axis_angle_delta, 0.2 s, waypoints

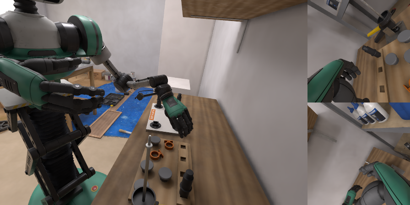R 459 -52 410, 17 99 -3, 91 -17 -39, 96, tips 15 -12 123, 21 106 124, 4 106 125, -13 107 122, -28 104 102. L 560 260 161, 34 20 -92, -79 58 -17, 60, tips 15 -9 124, 21 -85 125, 4 -84 126, -12 -85 122, -28 -87 109. Base. Camera 748 -215 503, -51 75 -42, 80 59 9

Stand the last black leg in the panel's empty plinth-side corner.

right position: 0.0 0.0 0.0
left position: 2.4 -4.8 0.5; rotation: 0.15 0.04 -0.99 7.1; thumb: 0.0 0.0 0.0; index: 0.0 0.0 0.0; middle: 0.0 0.0 0.0; ring: 0.0 0.0 0.0; little: 0.0 0.0 0.0
base: 0.0 0.0 0.0
